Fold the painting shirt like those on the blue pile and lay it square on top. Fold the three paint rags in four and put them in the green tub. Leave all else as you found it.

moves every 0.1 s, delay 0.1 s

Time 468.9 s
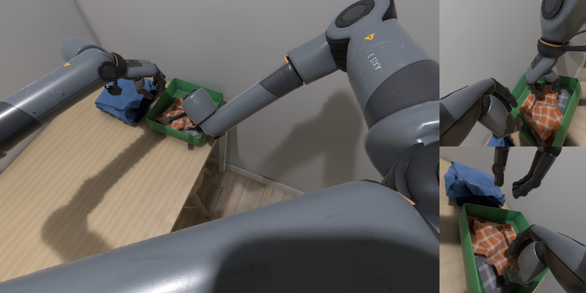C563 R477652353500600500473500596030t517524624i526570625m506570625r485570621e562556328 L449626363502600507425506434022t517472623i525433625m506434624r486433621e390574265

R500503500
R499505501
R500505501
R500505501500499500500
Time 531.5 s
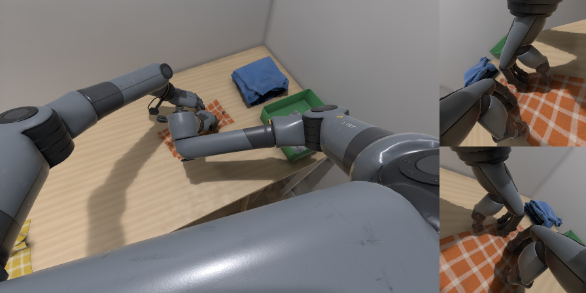C563 R485664347499600499550502587039t517519624i526574625m506575625r485575621e561597310 L474664367503600502402504483038t517481623i526426625m506426625r485426621e424576291

Rt500497500i500501500 Lm500501500
Li500500499
Rm500501500
hold
L500504500
R500505500 L500504500499500500500t501500500
hold
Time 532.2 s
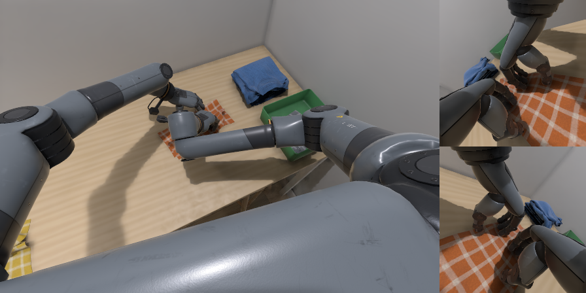C563 R485664347499600499550502587040t517518624i526575625m506575624r485575621e561597309 L474664367502600502402503482038t517480624i526426624m506426625r485426621e424576291

L500503500500500500500
Lm500499500
hold
hold
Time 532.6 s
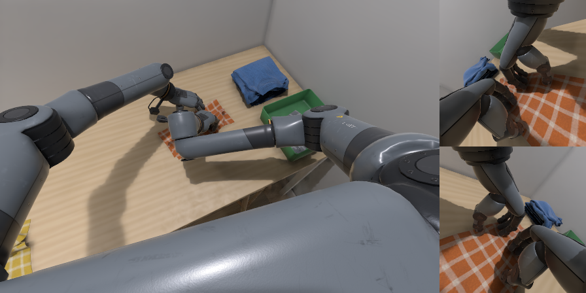C563 R485664347499600499550502587040t517518624i526575625m506575624r485575621e561597309 L474664367502600502402502482038t517481624i526426624m506426625r485426621e424576291

R501504500t500504500i500495500m500495500r500495500 Lt500494500i500504500m500505500r500504500
Rt500505500
Ri500495500 L500504500i500504500m500505500r500504500
Rt500505500i500495500m500495500r500495500 L500504500t500494500i500504501m500506500r500504500
R501504500t500505500i500495500m500495500r500495500 Lt500494500i500504501m500505500r500504500
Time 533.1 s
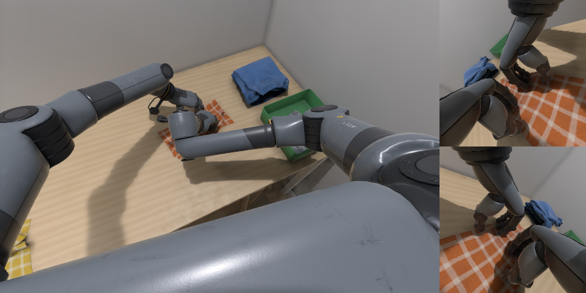C563 R485664347498600499549502587033t516521624i526570625m506570624r485570621e561597310 L474664367502600502402502482029t517477624i526431625m506431625r485430621e424576291

Rt500505500i500495500m500495500r500495500 L500503500i500505500m500506500r500504500
Rt500506500i499495500m500495500r500495500 Lt501494499i499508499m500506499r500504500
Rt500506500i499494500m500495500r500495500 Lt500494499i499508499m500506499r500504500
Rt501507500i499494500m500495500r500495500 L500504500m500506500r500504500
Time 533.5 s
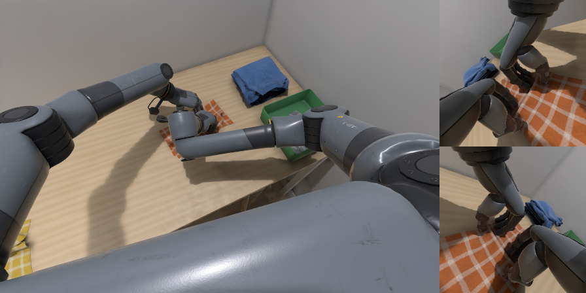C563 R485664347498600499549502587023t516524624i525564625m506564625r486563621e561597309 L474664366502600502402503482016t517471624i525437625m506439624r486435621e424576291

Rt501507500i499494500m500495500r500495500 Lt500496500i499506500r500504500
Rt501507499i499493499m500495500r500495500 Lt500497500i499506500m500505500r500504500
Rt500507499i499493499m500495500r500495500 Lt500496500i499506500m500505500r500504500
Rt500507500i499494500m500495500r500495500 Lt500496500i499508499m500505500r500504500
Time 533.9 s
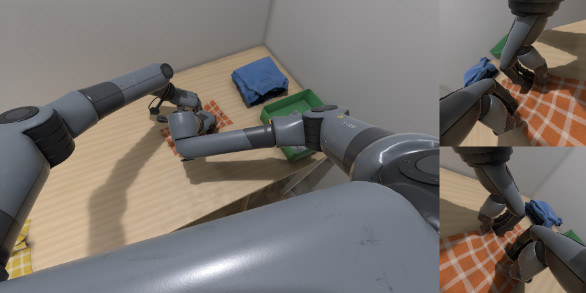C563 R485664347498600499549502587012t517530624i524558625m506559625r486558621e561597309 L474664367503600502402503482008t517467623i525441625m506444625r486439621e424576291

Ri500495500m500495500r500495500 Lt500496500i500503499m500505500r500504500
Rt500506500i499494500m500495500r500495500 Lt500496500m500506500r500504500
R501505500t500508499i499493498m500494499r500495500 Lt500495500m500506499r500504500
Rt500504499m500494499r500495500 Lt500494500m500503500r500505500
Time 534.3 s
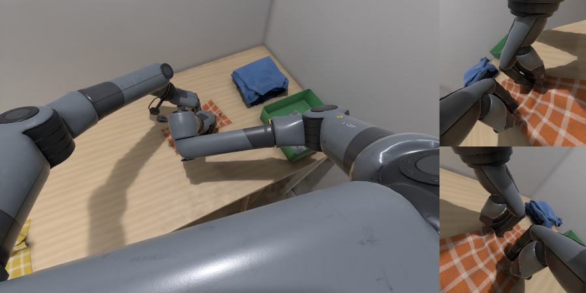C563 R485664347498600499550502587003t516533625i524553625m506554625r487551621e561597310 L474664367503600502402503482001t516464624i524444625m506449626r487445621e424576291

Ri500497499m500494499 Lt500493500m500501499r500505500
Rt501511497i500495498m500498498 L497504500t501488496i499507498m500506497r501506500
R500504499t502521493i499490496m500496497 Lt503478491i499514495m500510496
Rt504530488i499484493m500493496 Lt504470486i498519493m500513494
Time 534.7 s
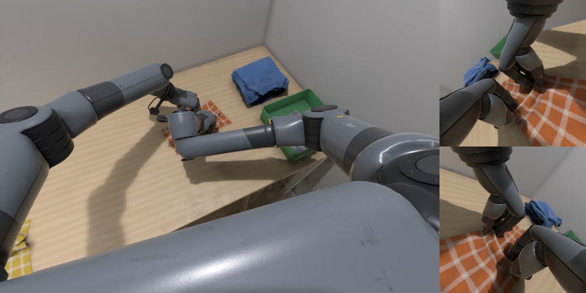C563 R485664347499600499550502587001t516534624i524552625m506552625r487548621e561597310 L474664366503600502402503482000t516462625i524443625m506448626r487450621e424576291

R501504500t504531486i499482492 L498503501t504470486m500513494
Rt504530487
R501505499m500493496
hold
hold
L498504501
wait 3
L497503501
hold
R501504499
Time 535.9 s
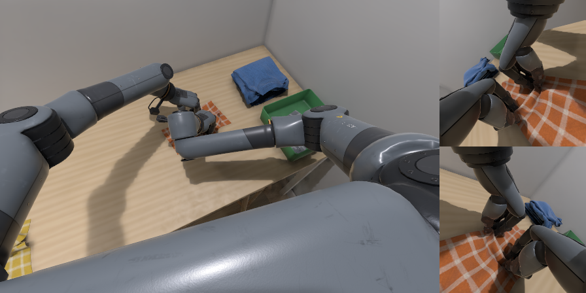C563 R485664347498600499550501587000t517536624i524552625m506551624r487548621e561597309 L474664366503600502402503482000t516462624i524446625m506449626r487452621e424576291

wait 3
L498504501
L498503501
R501501499 L498500500
R501497499 L498496500
R501493499 L498492501
R501489498 L499488501
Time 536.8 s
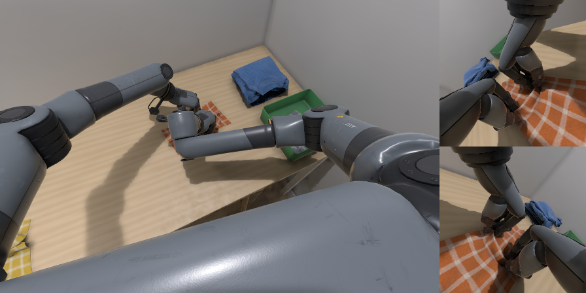C563 R486663347499600499550502587000t516537624i524552625m506551624r487548621e562597309 L474663365503600501402503482000t516462624i524446625m506448626r487452621e422575290

R501488498 L499487500
R500488498 L499487500
R500488499 L499487501
R500488499 L499488501
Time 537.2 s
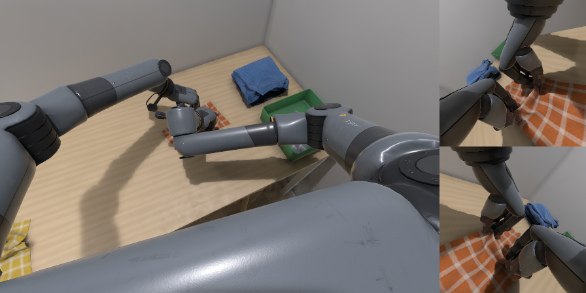C563 R486658346499600499550502587000t516537624i524552625m506551624r487548621e563596310 L474658365502600502402503483000t516462624i524446625m506448626r487452621e419572290

R500490499 L499489501
R500492499 L499491501
hold
hold
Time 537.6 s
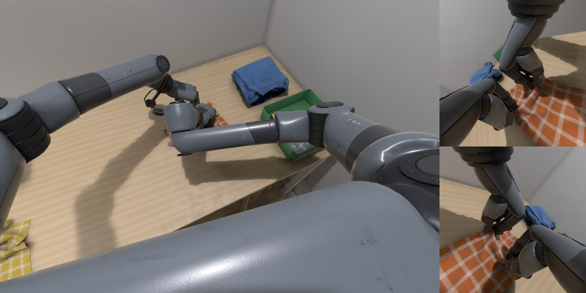C563 R486654346499600499550502587000t516537624i524552625m506551624r487548621e563596310 L474654365502600501402503482000t516462624i524446625m506448626r487452621e417570290

hold
hold
R501499499 L499499501
R501496499 L499495501
R501492499 L499490501500500501500
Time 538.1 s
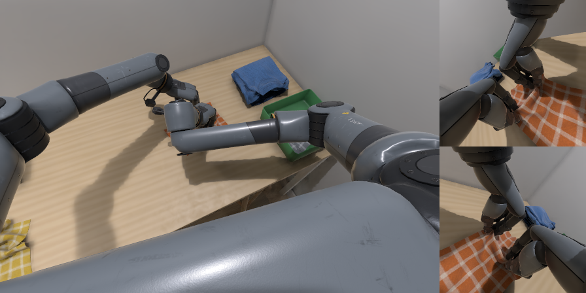C563 R486653346499600499550502587000t516537624i524552625m506551624r487548621e563595310 L474653365503600501402503482000t516462624i524446625m506448626r487452621e417569290

R500486499e502495505 L499485500e495487502
R500482499 L500481500500500501500
R501479499500500499500 L500477501499500501500
R502477499 L501476500
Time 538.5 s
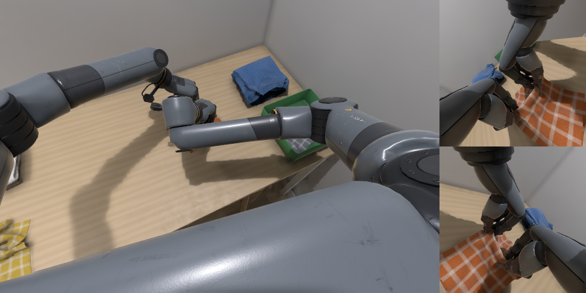C563 R486647346499600499550502587000t516537624i524552625m506551624r487548621e564593312 L475646365501600501402501482000t516462624i524446625m506448626r487452621e414564290

R502476499 L502476500500500501500
R503477498501501499500 L503476499500500501500
R505477497501502499500e503494504 L506475498499501501500
R508476497500503500500e505491505 L509475498500503500500
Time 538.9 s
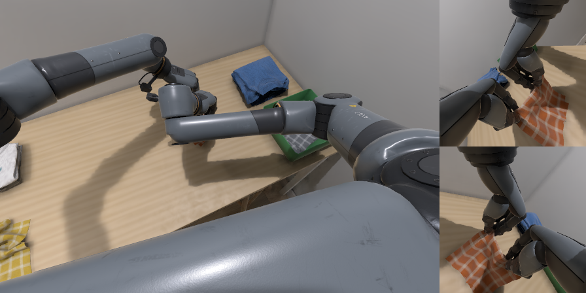C563 R487637346500600500550500586000t516537624i524552625m506551624r487548621e565591313 L476637365500600500402500482000t516462624i524446625m506448626r487452621e412558290

R511477496499503500500e510481511 L512476497500503500500
R514478495500503500500e513468517 L516477495500503500500
R517480493500504500500e515463517 L518479495500504500500
R518482493499504500500e516466512 L520482495500504500500
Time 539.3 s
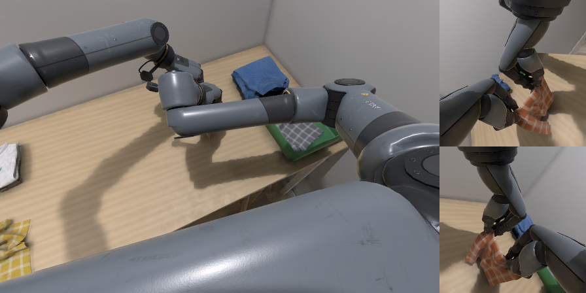C563 R491628344500600500553500585000t516537624i524552625m506551624r487548621e569583317 L481628363500600500401500486000t516462624i524446625m506448626r487452621e412554291

R518486493499504500500e515474507 L521486494500504500500
R518489493500504500500e514479504 L520489494500504500500
R519491492500504499500e515482502 L520492493500504500500e509493505
R520493492499504499500e515483500 L522493493500504500500
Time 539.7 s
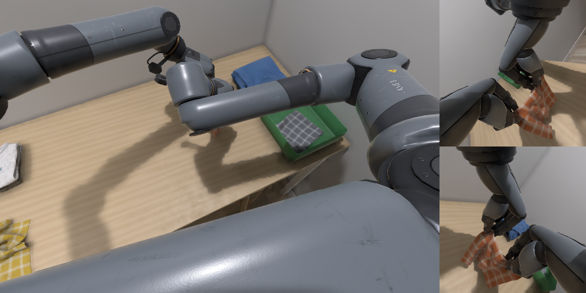C563 R499622341499600500558500581000t516537624i524552625m506551624r487548621e575571321 L489621361500600500400500492000t516462624i524446625m506448626r487452621e415551293

R521494492499504500500e517486497 L523493493500504500500
R521495491499504500500e518487496 L524495493500504500500
R521496492500504500500e516490495 L523496493500504500500
R519498493500504500500e515493494 L521498494500504500500
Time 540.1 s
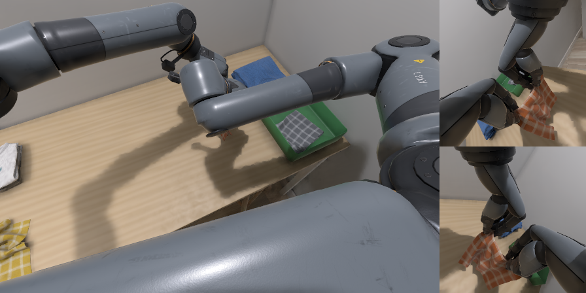C563 R509619337500600500564500577000t516537624i524552625m506551624r487548621e584564320 L501619357500600500400500499000t516462624i524446625m506448626r487452621e421549296

R515499494e512496494 L516498495
R510499496499502499500e508496497 L512499496500502500500
R505499498e504498499
R501500499 L501500500
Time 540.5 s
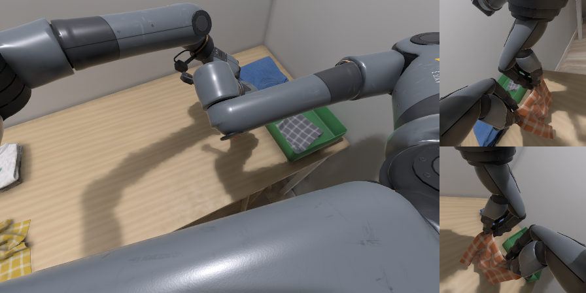C563 R515618335500600499567500575000t516537624i524552625m506551624r487548621e588562318 L507618355499600500400499503000t516462624i524446625m506448626r487452621e424549297

hold
hold
hold
hold
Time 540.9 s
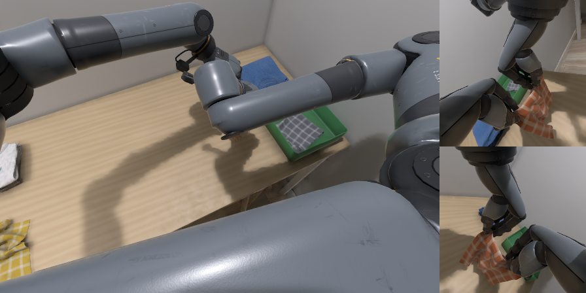C563 R515618335500600499567500574000t516537624i524552625m506551624r487548621e588562318 L507618355499600500400499503000t516462624i524446625m506448626r487452621e424549297

hold
hold
hold
hold
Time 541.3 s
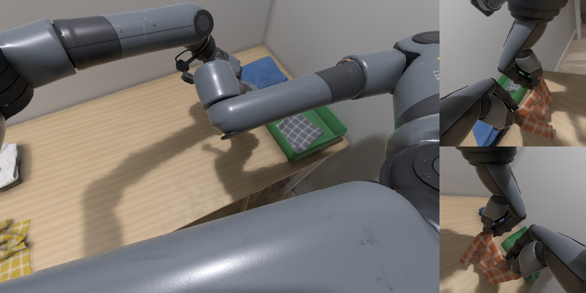C563 R515618335500600499567500575000t516537624i524552625m506551624r487548621e588562318 L507618355499600500400499503000t516462624i524446625m506448626r487452621e424549297

hold
hold
hold
hold
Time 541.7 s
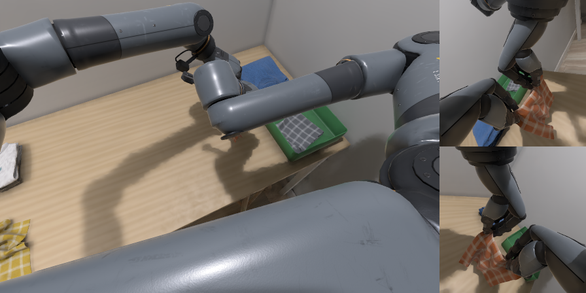C563 R515618335500600499567500575000t516537624i524552625m506551624r487548621e588562318 L507618355499600500400499503000t516462624i524446625m506448626r487452621e424549297

hold
hold
hold
R499500500 L498499500 B500500499
B500500497
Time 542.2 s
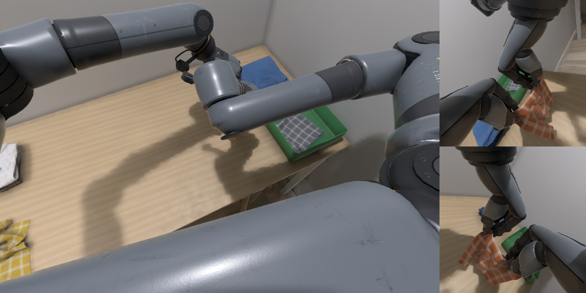C563 R515618335500600499567500575000t516537624i524552625m506551624r487548621e588562318 L507618355499600500400499503000t516462624i524446625m506448626r487452621e424549297

R498500500500499500500 L499500500500499500500 B500500495
L499500500 B500500493
R498500500 L497500500 B500500492
R496499500500499500500 L495500500500499500500 B500500492
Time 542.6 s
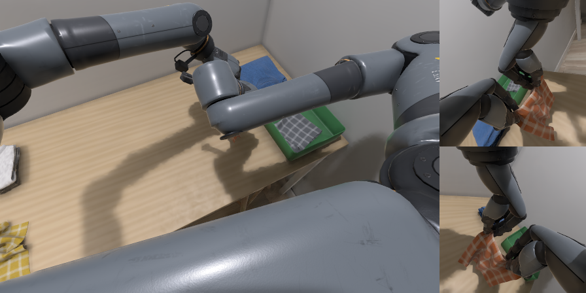C563 R514618335500600499566500575000t516537624i524552625m506551624r487548621e587563318 L506618355499600500400499502000t516462624i524446625m506448626r487452621e423548296

R494499500500498500500 L493500500 B500500491
R493500500 L491500500500498500500 B500500489
R493500500500498500500 L491500500 B500500488
R493500499 L491500500500498500500 B500500487
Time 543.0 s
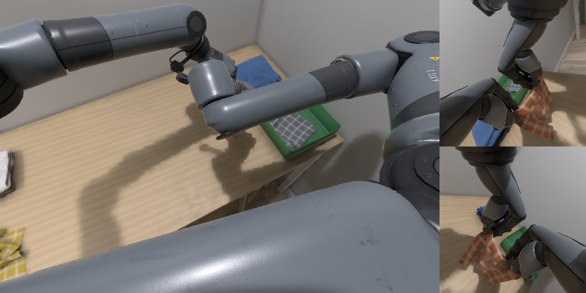C563 R512618336500600499564500577000t516537624i524552625m506551624r487548621e585563319 L503618356500600500400500500000t516462624i524446625m506448626r487452621e421548295

R491500499500498500500 L490500499500498500500 B500500486
R490500500500497500500 L488500499500497500500 B500500485
R489500500500497500500 L486500500500497500500 B500500484
R488500500500497500500 L486500499500497500500 B500500483
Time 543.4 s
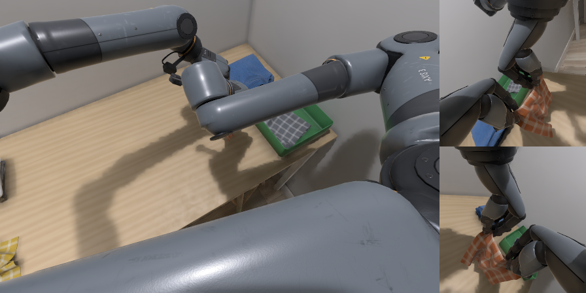C563 R508618336500600499562500579000t516537624i524552625m506551624r487548621e582564321 L498618355500600500400500496000t516462624i524446625m506448626r487452621e417548293

R487500500501497500500 L485500499500497500500 B500500482
R487500500500496500500 L485499499500497500500 B500500481
R486499499500496500500e489497505 L484499498500497500500e489495495 B500500480
R485499499500496501500 L483500498500497500500e487494494 B500500479
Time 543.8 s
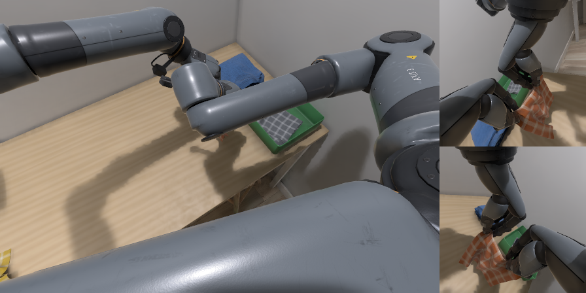C563 R502618336501600499558500582000t516537624i524552625m506551624r487548621e577565323 L492618355500600500400500492000t516462624i524446625m506448626r487452621e412547291

R485500499500496500500 L482500498500496500500 B500500479
R484500499500496500500 L481500497499496500500 B500500478
R483500498500496500500 L480499497499496500500 B500500478
R483500498500496500500 L479500497500496500500 B500500477
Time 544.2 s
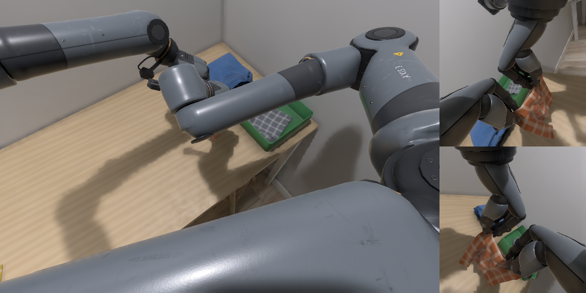C563 R495619335500600499552500585000t516537624i524552625m506551624r487548621e571565324 L483618353500600500401500485000t516462624i524446625m506448626r487452621e405545287

R482500498500495500500 L479500496500495500500 B500500476
R482500497500495500500 L479500495500495500500 B500500476
R482500496500495500500 L479500495500496500500e487494489 B500500476
R482500497500495501500 L479500495500496500500 B500500476
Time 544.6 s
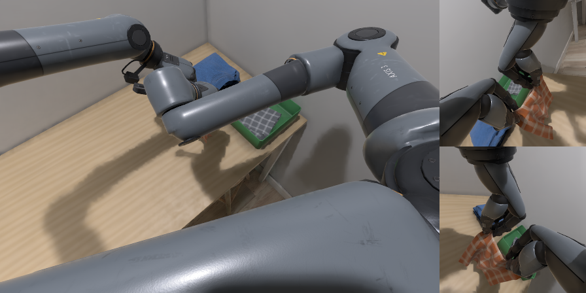C563 R487619334501600499546500589000t516537624i524552625m506551624r487548621e564566326 L474618352500600500402500478000t516462624i524446625m506448626r487452621e399544282

R481500496500495501500 L478499495500495500500 B500500475
R481500496500496500500 L478500494500495500500 B500500474
R481499495500495500500 L478500493500495500500 B500500474
R481499495500495500500e484497502 L478500493500495500500 B500500475
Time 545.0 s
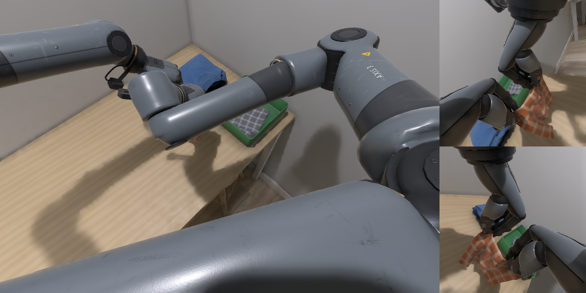C563 R478619332500600499540500592000t516537624i524552625m506551624r487548621e558566326 L465618349500600500404500471000t516462624i524446625m506448626r487452621e393542275

R481500495500495500500 L477500492499495500500 B500500475
R481500494500495500500 L477500492499495500500e489494485 B500500475
R481500493500495500500 L478500492500495501500e490492485 B500500475
R481500494500495500500 L479499491500495501500e490493484 B500500476
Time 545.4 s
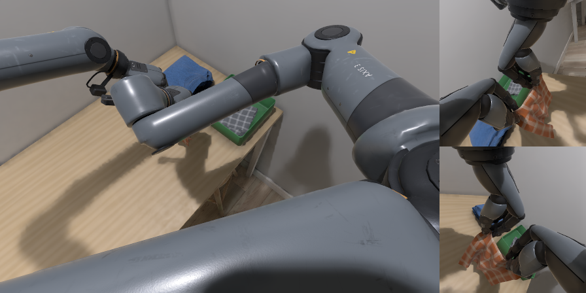C563 R471619330501600499534500594000t516537624i524552625m506551624r487548621e551566327 L456618346500600500406500465000t516462624i524446625m506448626r487452621e388541269

R482500493500495500500 L478500491500495500500e489497482 B500500476
R482500493500495500500 L479500491500496500500e490495482 B500500476
R482500493500495501500 L480500490500496500500 B500500476
R483500493500495501500 L480499490500495500500 B500500477
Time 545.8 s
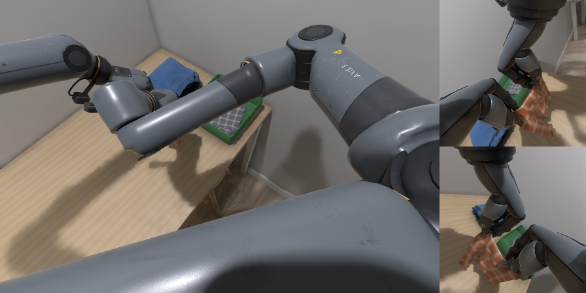C563 R463619328501600500527500596000t516537624i524552625m506551624r487548621e544565327 L447618342500600500409500458000t516462624i524446625m506448626r487452621e384538262

R484500492500495500500 L480500490500495500500 B500500477
R483499492500495500500 L481499490500496500500 B500500478
R484499492500495500500 L481499490500496500500 B500500479
R485500492500496500500e487496498 L481500490499496500500 B500500480
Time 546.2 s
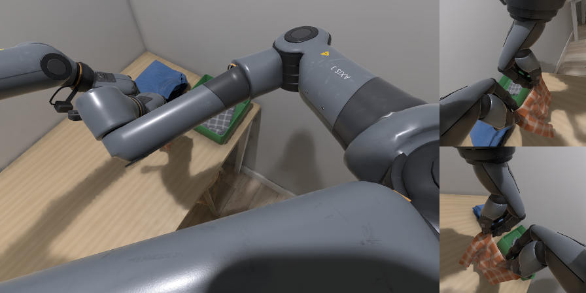C563 R455618324501600499519500598000t516537624i524552625m506551624r487548621e537565325 L438618337500600500413500451000t516462624i524446625m506448626r487452621e380537253

R485500492500496500500 L483500489499496500500 B500500480
R486500493500496500500 L484500490500496500500 B500500481
R487500492500496500500 L485500490500496500500 B500500482
R488500492500496500500 L485500490500496501500 B500500483
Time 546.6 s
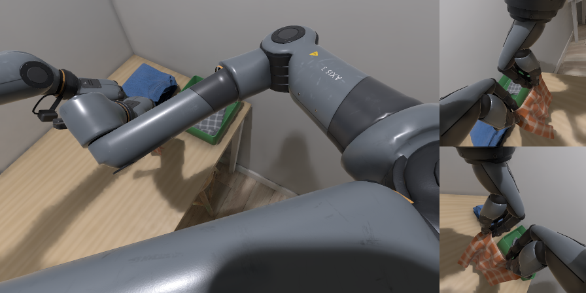C563 R449619321501600500513500599000t516537624i524552625m506551624r487548621e532564324 L431618332500600500416500446000t516462624i524446625m506448626r487452621e378535246

R488500492500496501500 L486500491500496501500 B500500484
R489500493500496501500 L487500491500497500500 B500500485
R489500493500497500500 L487500491500497500500 B500500486
R490500494500497500500 L488499492500497500500 B500500487
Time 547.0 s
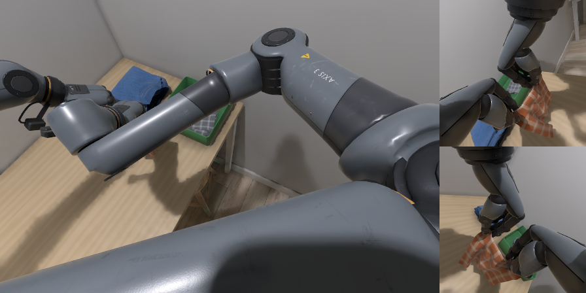C563 R443619317500600500508500600000t516537624i524552625m506551624r487548621e528564322 L425618328500600500419500441000t516462624i524446625m506448626r487452621e377534240

R491500493500497500500 L489499492500498500500 B500500489
R492500494500498500500 L490500492500498500500 B500500490
R493500494500498500500 L491500493500498500500 B500500491
R494500495500498500500 L493500494499498500500 B500500492
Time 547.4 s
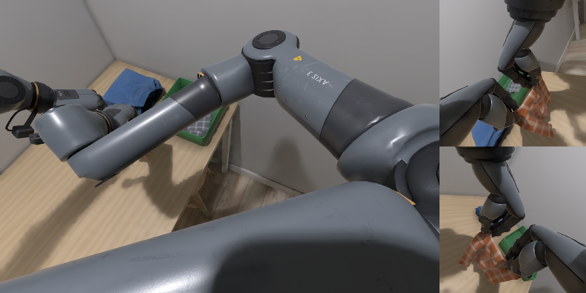C563 R440619315500600500504500600000t516537624i524552625m506551624r487548621e525565321 L421618325500600500421500439000t516462624i524446625m506448626r487452621e376533236

R495500496500498500500 L494499495500498500500 B500500493
R496500497500498500500 L494500496500498500500 B500500495
R497500497 L495500496 B500500496
R497500497500499500500 L496500497500499500500 B500500497
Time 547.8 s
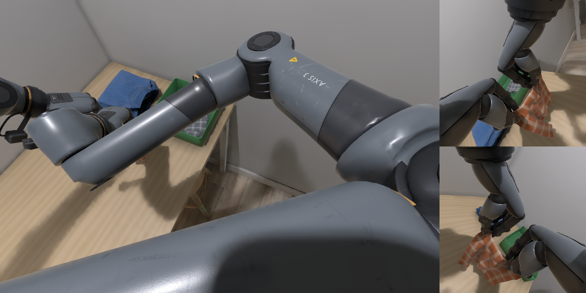C563 R437619313500600500501500600000t516537624i524552625m506551624r487548621e522564320 L418618323500600500423500436000t516462624i524446625m506448626r487452621e376533232

R497500498500499500500 L497499498
R498500498e498496500 L497500498
R499500498500499500500 L498500498
L498500499500499500500
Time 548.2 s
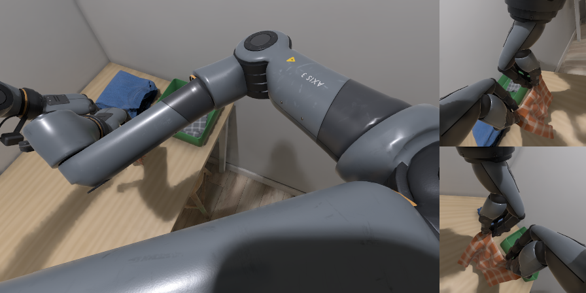C563 R436619312500600500500500600000t516537624i524552625m506551624r487548621e521564320 L417618322500600500423500436000t516462624i524446625m506448626r487452621e376532231

hold
hold
hold
R500500500 L500500500
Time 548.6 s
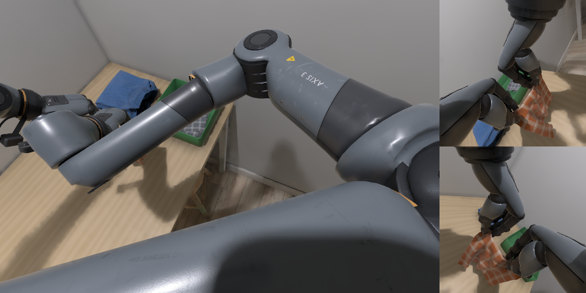C563 R436619312500600500500500600000t516537624i524552625m506551624r487548621e521563320 L417618322500600500424500435000t516462624i524446625m506448626r487452621e376532231

hold
hold
hold
hold
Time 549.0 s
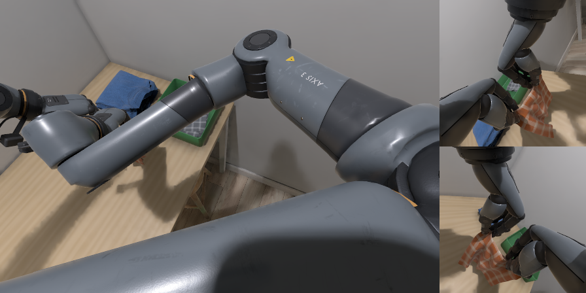C563 R436619312500600500500500600000t516537624i524552625m506551624r487548621e521563320 L417619322500600500424500435000t516462624i524446625m506448626r487452621e376532231

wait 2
R501500500
L501500501
R503500501 L503499502
R506500503e504492504 L505499503
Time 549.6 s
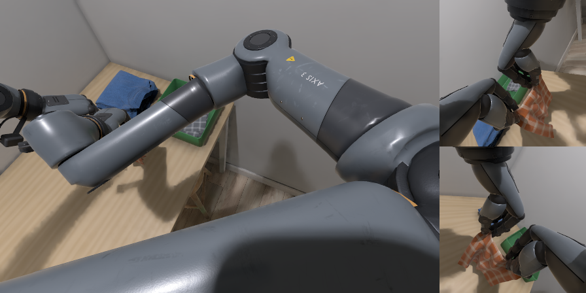C563 R436619312500600500500500600000t516537624i524552625m506551624r487548621e521564320 L417619322500600500424500435000t516462624i524446625m506448626r487452621e376532231

R509499506e507485507 L508500506
R511499508e509487507 L511500508
R513500510 L514500510
R515501511500499500500 L516501511500499500500
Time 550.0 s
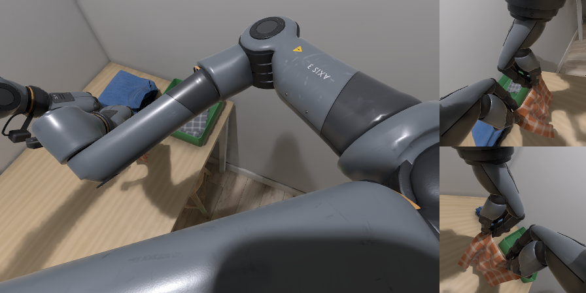C563 R439619315500600500500500600000t516537624i524552625m506551624r487548621e524559322 L420618324500600500424500435000t516462624i524446625m506448626r487452621e376533234

R517501513 L517501512
R518501514500499500500 L518501513
R518501514 L518501514i499516493
R517501514 L517502515500499500500
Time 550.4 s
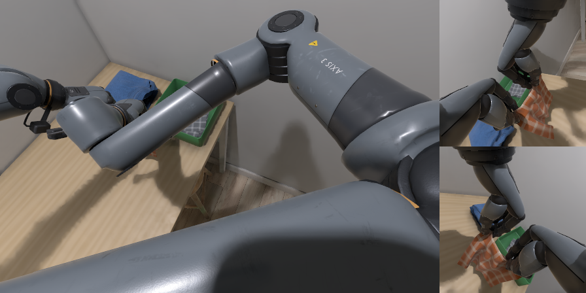C563 R446619320500600500498500600000t516537624i524552625m506551624r487548621e532559325 L427619330500600500424500435000t516462624i524446625m506448626r487452621e377535240

R517501515500499500500 L516502515
R517502515e521494505 L517502514
R517503515 L518502514
R518504515 L518503515
